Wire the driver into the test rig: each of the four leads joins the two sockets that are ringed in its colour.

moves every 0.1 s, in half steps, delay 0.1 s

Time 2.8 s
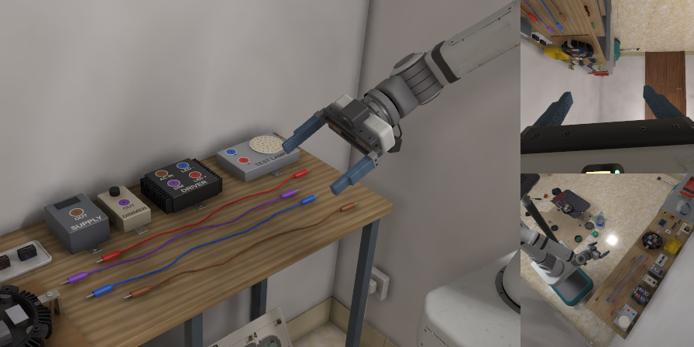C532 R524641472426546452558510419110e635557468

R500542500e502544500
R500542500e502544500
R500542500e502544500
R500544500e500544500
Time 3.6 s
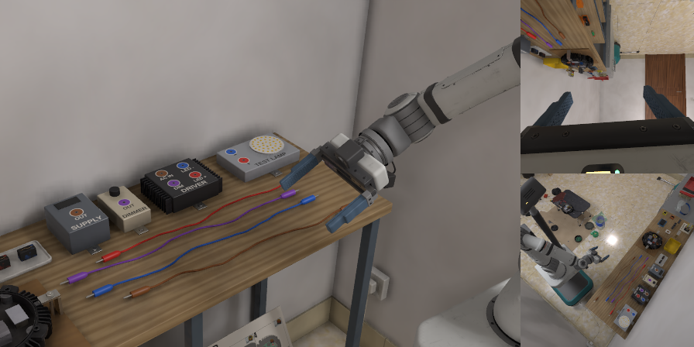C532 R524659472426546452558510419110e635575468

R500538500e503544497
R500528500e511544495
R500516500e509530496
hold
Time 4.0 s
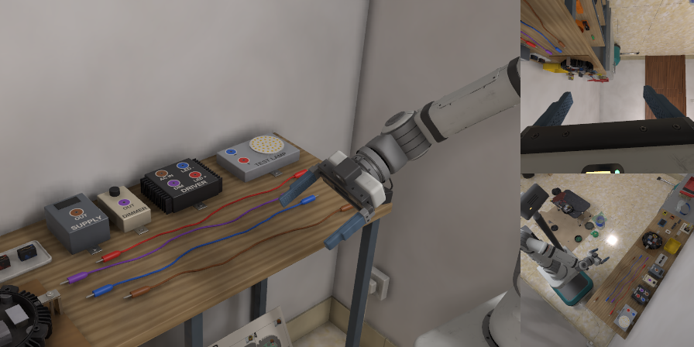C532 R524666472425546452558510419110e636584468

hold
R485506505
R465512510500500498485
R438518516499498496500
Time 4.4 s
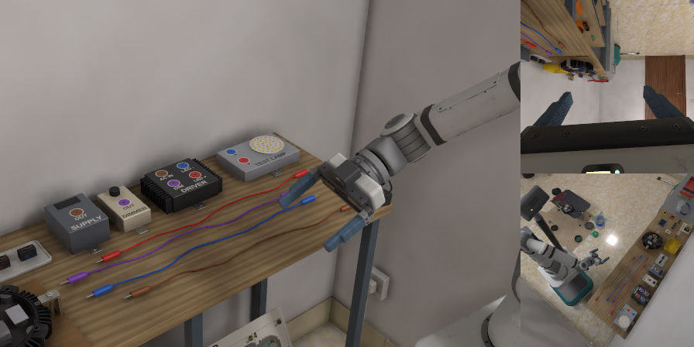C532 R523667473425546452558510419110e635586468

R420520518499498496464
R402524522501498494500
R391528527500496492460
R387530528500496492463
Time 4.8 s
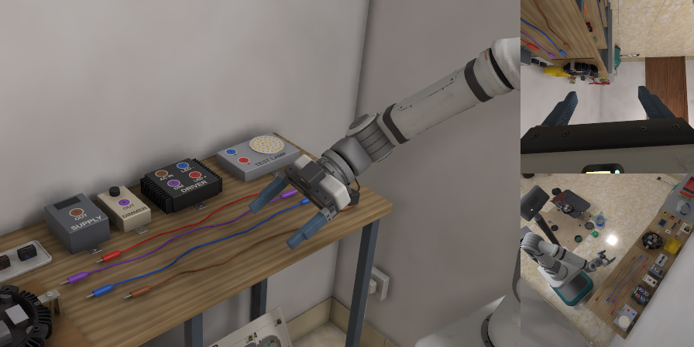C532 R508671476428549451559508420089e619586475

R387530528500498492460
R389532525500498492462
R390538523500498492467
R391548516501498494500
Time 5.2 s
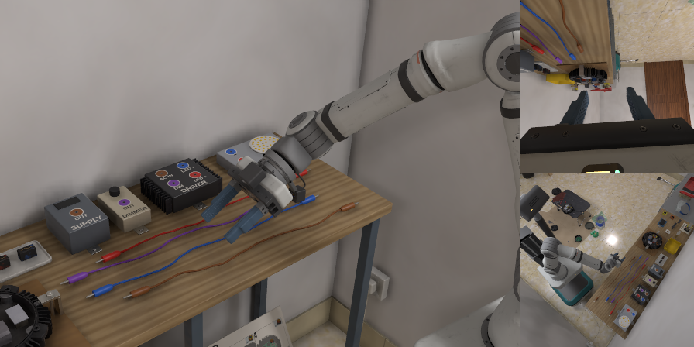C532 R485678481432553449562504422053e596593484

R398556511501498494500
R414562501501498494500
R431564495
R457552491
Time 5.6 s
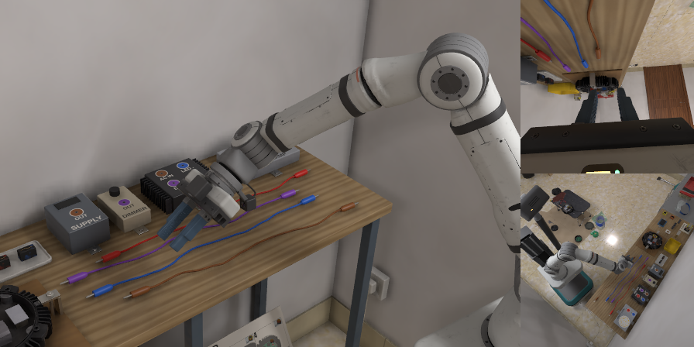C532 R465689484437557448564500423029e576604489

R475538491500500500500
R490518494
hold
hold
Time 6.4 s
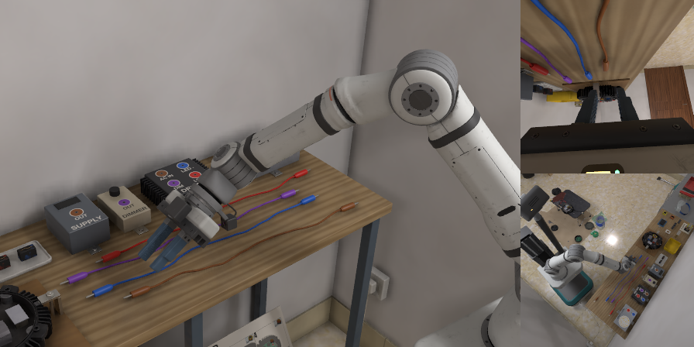C532 R458698482437557448563500423029e568610490

R481546488500510500500
R482552486500510500500
R485546489500508500500
R492536494
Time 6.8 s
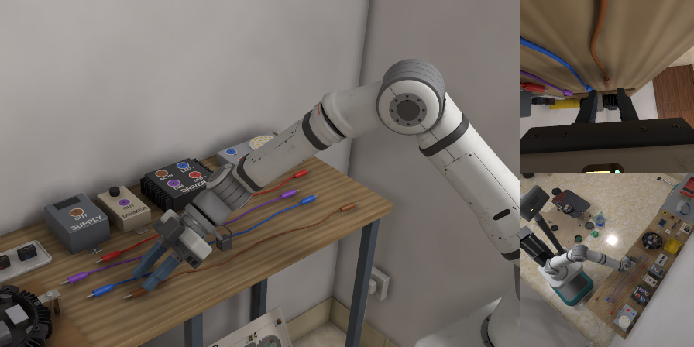C532 R454708479434558452558500419029e563614489

R495522497
R498512498
R500506498500500500470
hold
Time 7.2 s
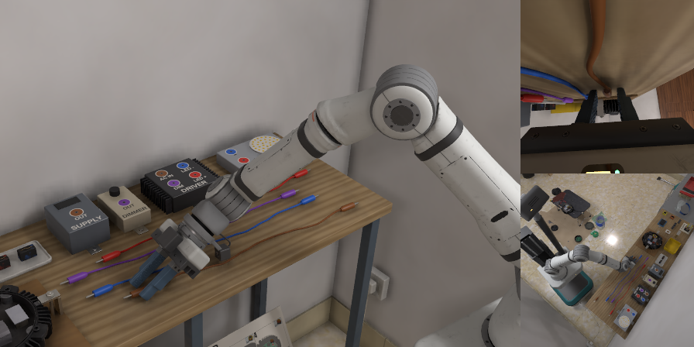C532 R453711479433557453557500418030e561616489

hold
hold
hold
hold
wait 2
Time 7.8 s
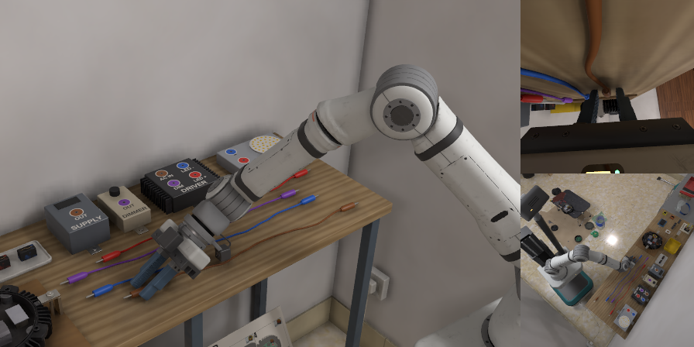C532 R454711478433557453558500418022e561616489

hold
hold
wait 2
R498484500502500500500
R500460502509498502500
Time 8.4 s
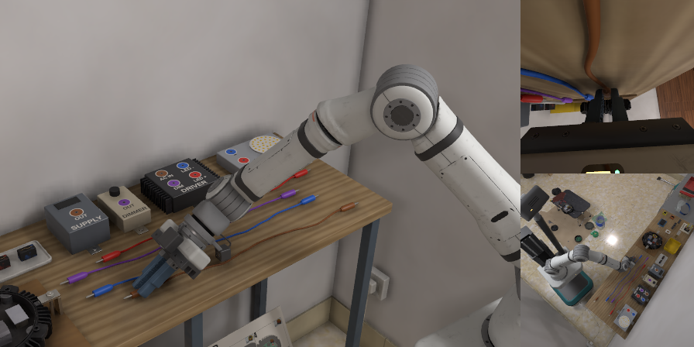C532 R454711478433557453558500418011e561616489

R503438503526492508500
R503434505548484514500
R497438507563478516500
R494442512567474516500
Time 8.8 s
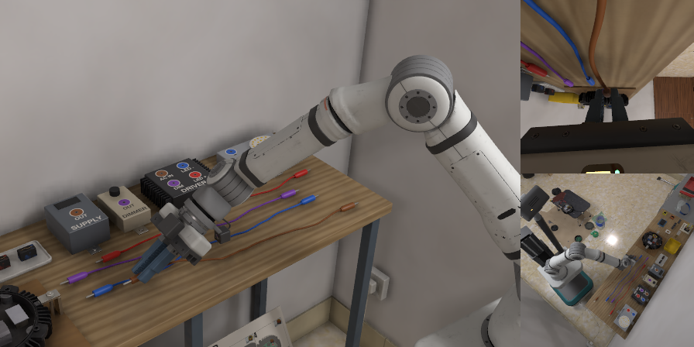C532 R454701479432561459562517423011e567610486

R491444516569470513500
R488446521570468509500
R483448526569466505500
R480452531566464503500
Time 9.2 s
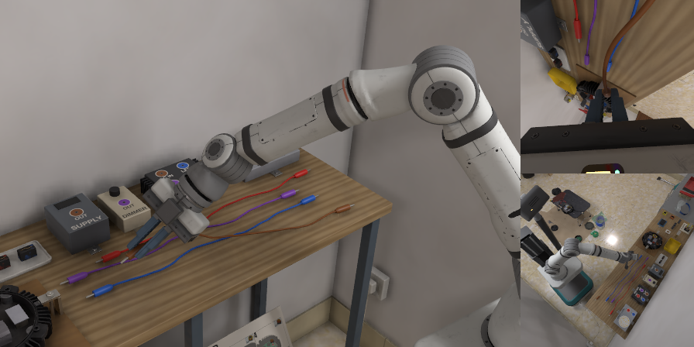C532 R452690482433570477571554455011e573605481

R476458540566460500500
R471466543565458498500
R466476549564458494500
R464484551564458492500
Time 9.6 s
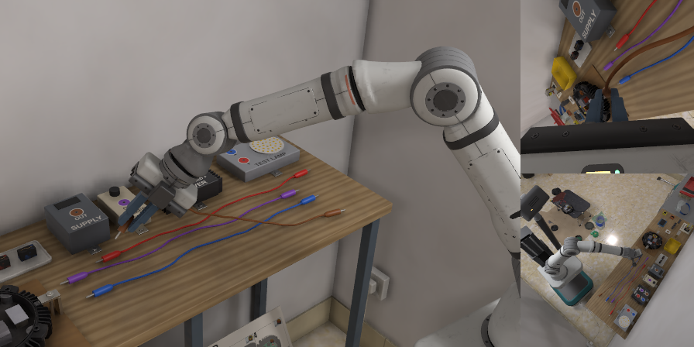C532 R447681489436577493577564504011e572605480

R463490554563456490500
R461496554561454488500
R461500556558452485500
R459502556558452483500
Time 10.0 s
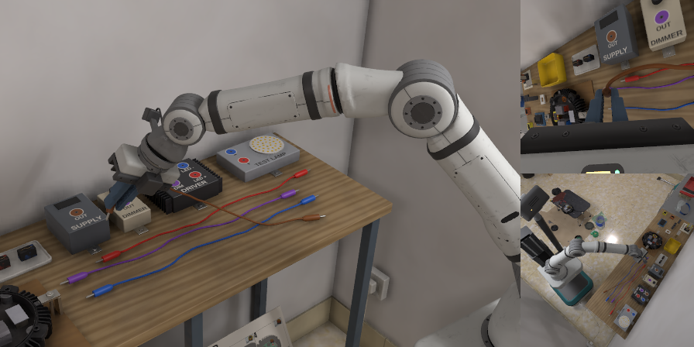C532 R440679500441581508571546553011e564612481

R459504554555452481500
R455510555553454480500
R447518557538466485500
R443526554523480491500
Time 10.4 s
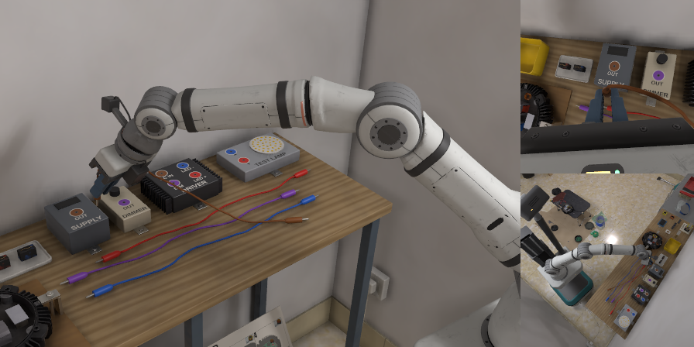C532 R431680511447582521550511586011e553624483

R454528539
R470520521
R487506507
hold
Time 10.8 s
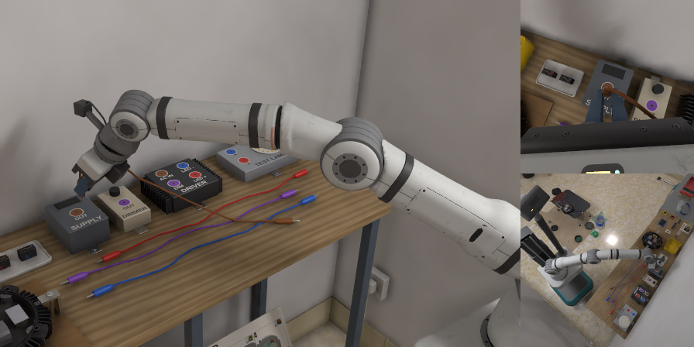C532 R422685519449583524543500590011e543641487

hold
R500500500
R498502500
R491518504
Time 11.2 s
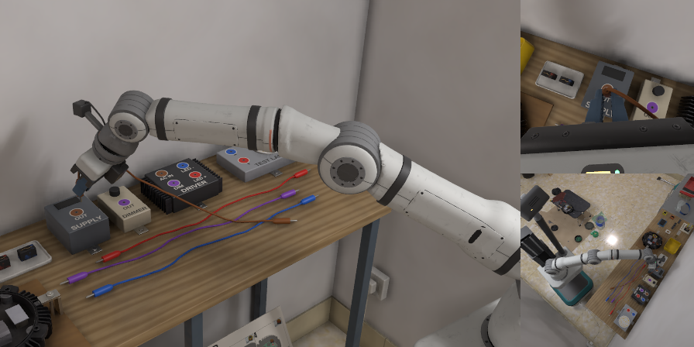C532 R421685520449582524543500590011e543642488

R483532506
R483534506
R491524504
R498512500
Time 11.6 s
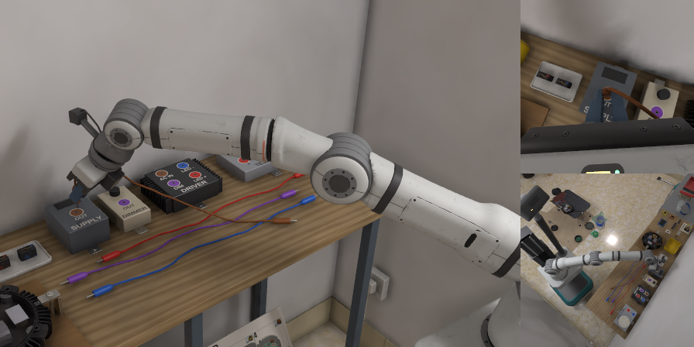C532 R418690521449582524543500590011e540648488

R500508500
R498508500
R498508502
R498510500
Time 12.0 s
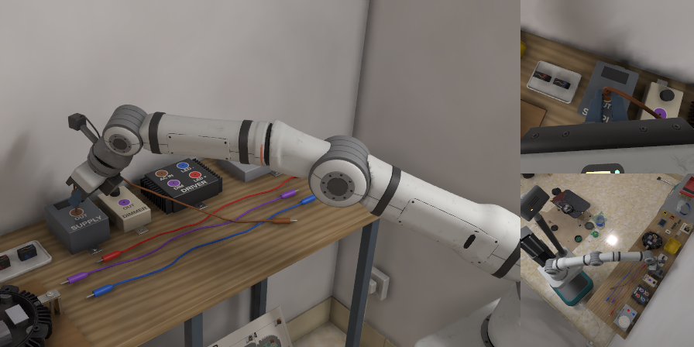C532 R418693521449582524543500590011e539649489

R498510500
hold
hold
hold
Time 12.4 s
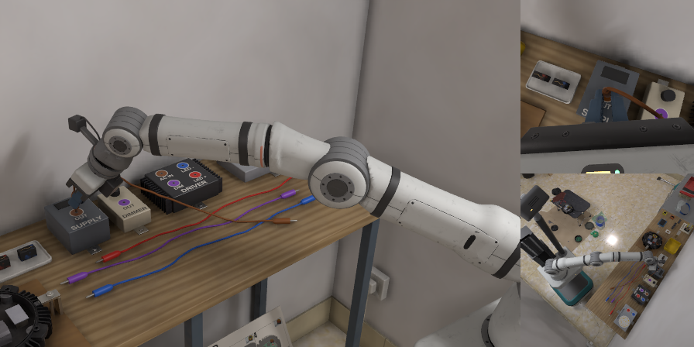C532 R418694521449582524543500590011e539650489

R500520500
R500532500
R500540500
R500542502
R500542502
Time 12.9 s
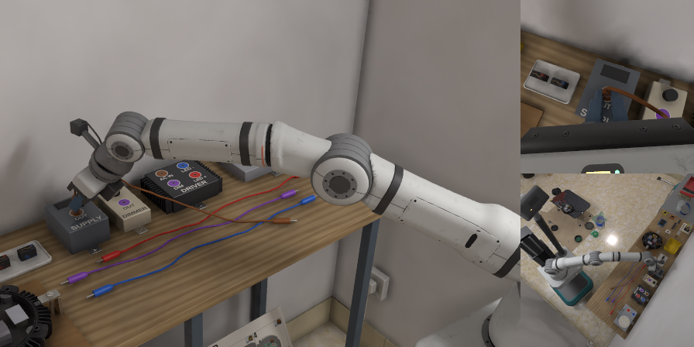C532 R418695521447581525543500590011e540648488

hold
R500526502499500494500
R500516502
R500506502
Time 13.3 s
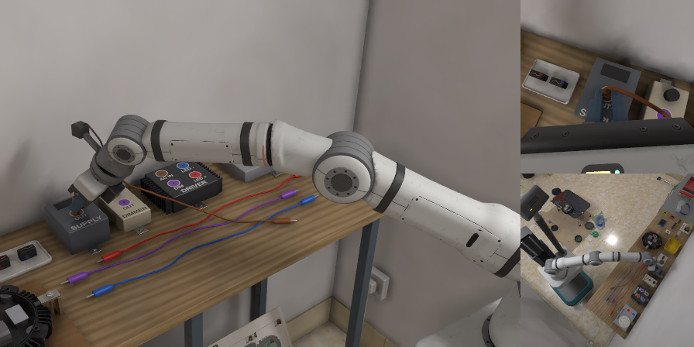C532 R418696521447581525543500590011e540647488

R500498502
hold
hold
R500500500500500500519
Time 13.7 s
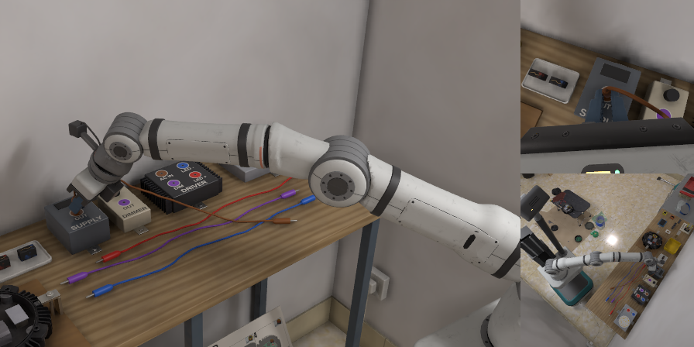C532 R418696521449582524543500590011e540649489

hold
hold
R502500500
hold
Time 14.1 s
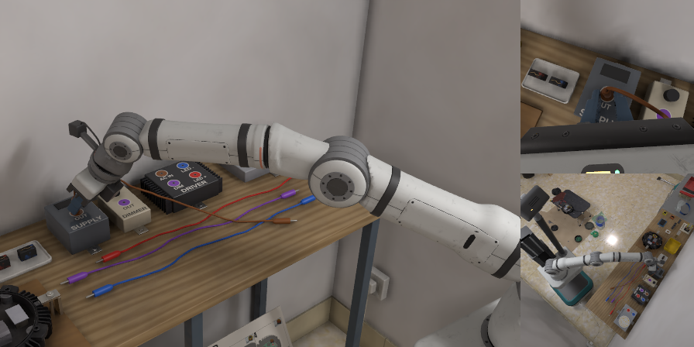C532 R418696521449582524543500590024e539649489

R504494499
R511482495
R522464489
R539442481502500500500
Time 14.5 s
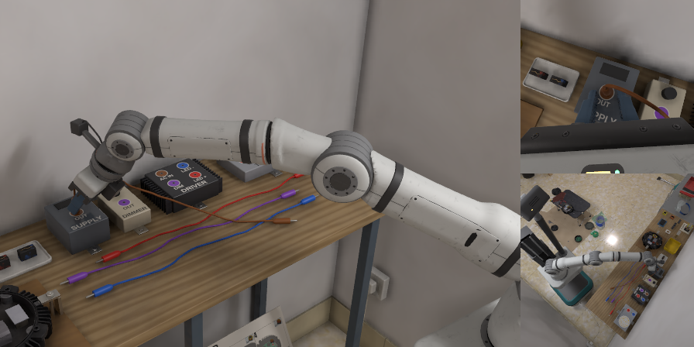C532 R419694520449582524543500590030e540647488

R555426479505500495500
R579424486518500480500
R602434499533498464500
R620462516538496448500
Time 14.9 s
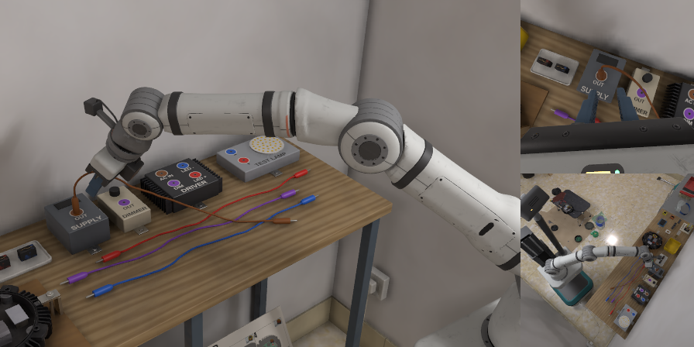C532 R432680517455584531542489590030e549630485

R632484530534496441500
R634504539526496435500
R636512541519496430500
R636514541510496428500
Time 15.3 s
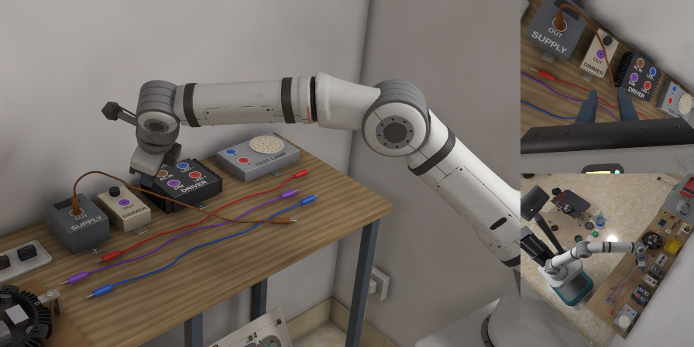C532 R458677523489587549526455586030e556620481

R634514539502496428500
R629512534490498428500
R624514529480500429500
R616520525470502431500
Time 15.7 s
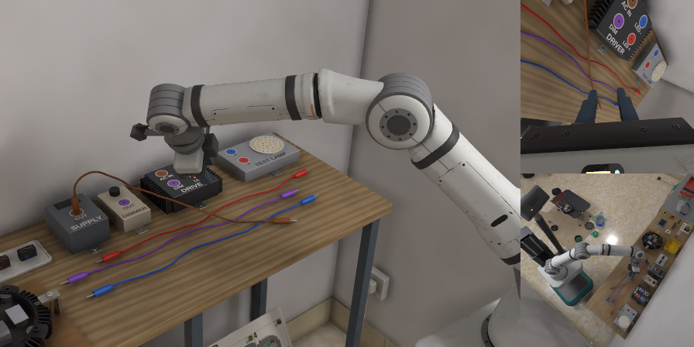C532 R485679531529583548500450587030e558618484

R607528521463504437500
R595538513456506442500
R584548510452508449500
R569564507456508461500
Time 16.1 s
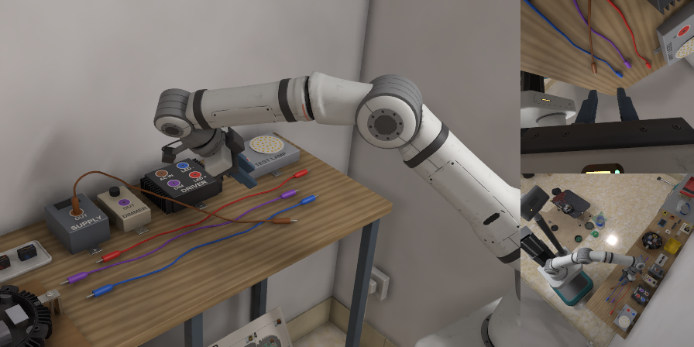C532 R506685534563573526486478596030e556622492

R557572506465508473500
R540564503480506486500
R523546503
R510524500
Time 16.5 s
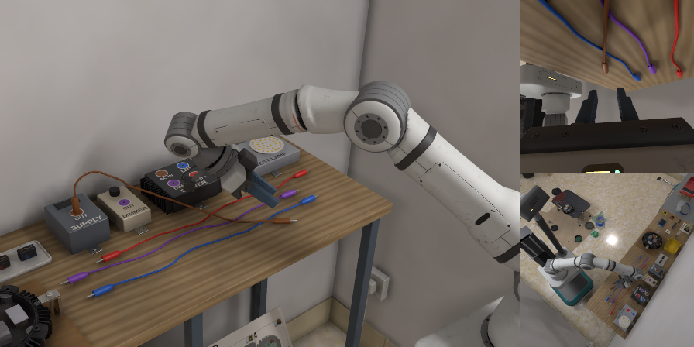C532 R516698535575565509488500599030e554628499

hold
hold
hold
R506512501
R515528503500502500500
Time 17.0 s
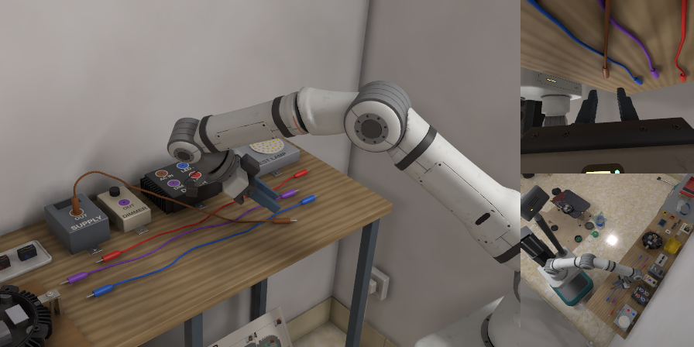C532 R517700535575565509489500599030e554629499

R523544503500506500500
R523550503500506500500
R518544500
R510530500
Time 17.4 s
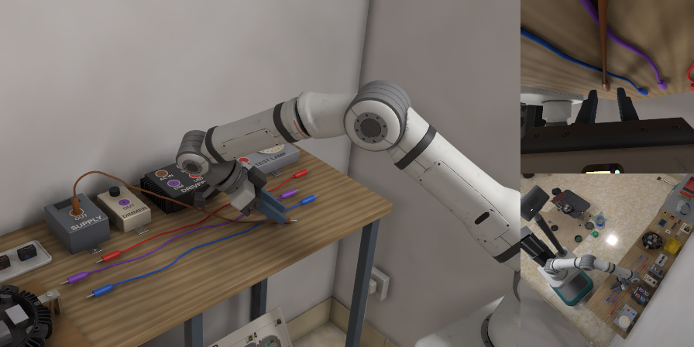C532 R521709536576565506492500600030e554629501

R504514499
R502508500500500500470
hold
hold
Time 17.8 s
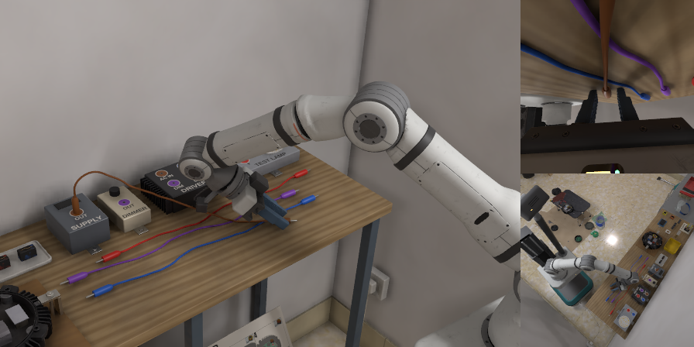C532 R522711536576565506492500600029e554630501

R502508502500500502500
R502508510
hold
R501508506
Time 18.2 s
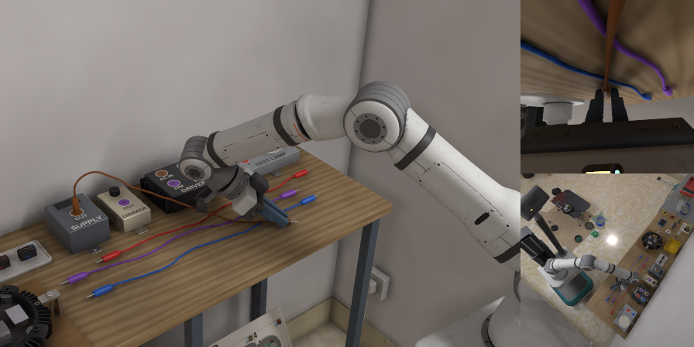C532 R522711535575565505492501600011e554630501

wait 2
R501486504502500502500
R500462502507498505500
R495442505526496515500
R490440509545494527500
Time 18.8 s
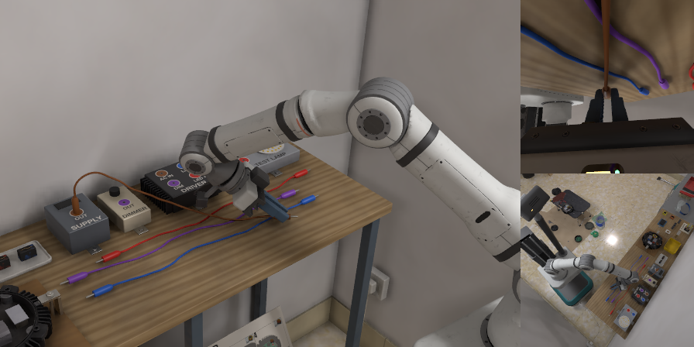C532 R522707536574567508492497600011e555627501

R483448514554494539500
R479452515554496547500
R471454517549498554500
R463454519542502560500
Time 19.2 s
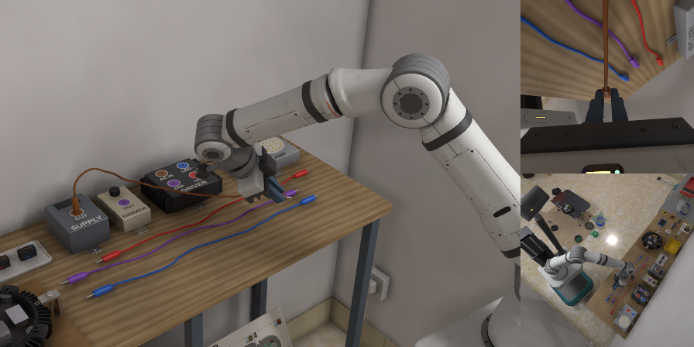C532 R518696538553577537495459591011e566613492

R453454521533504566500
R444456523526504570500
R432462526518504572500
R422470528509506574500
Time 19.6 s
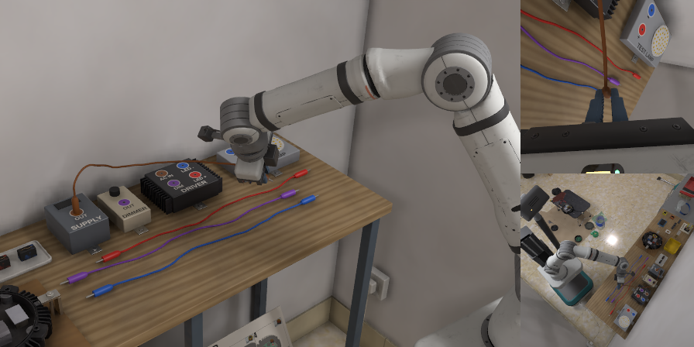C532 R508687543516582554521443580011e578602486

R411478530498506574500
R403486532490506574500
R391494535481504572500
R384500539475502569500
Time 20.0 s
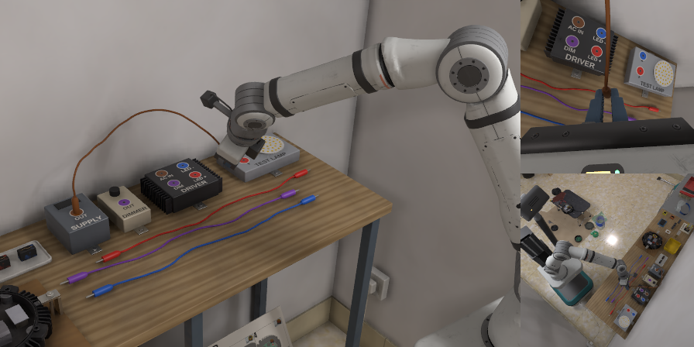C532 R489683549476582553550464579011e584599487

R377506546472500558500
R378516548475500543500
R394530547484500522500
R421538540494498510500
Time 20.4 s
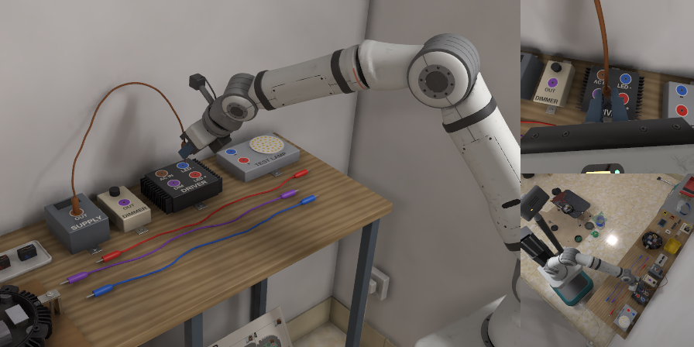C532 R465685558448576539558498581011e576606496

R451536528
R473526518
R488514509
R497506503
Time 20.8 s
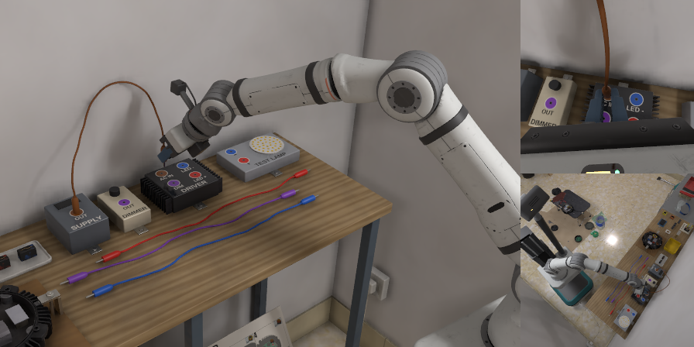C532 R456691563446575537557500582011e567616502

hold
hold
R498512502
R495524505
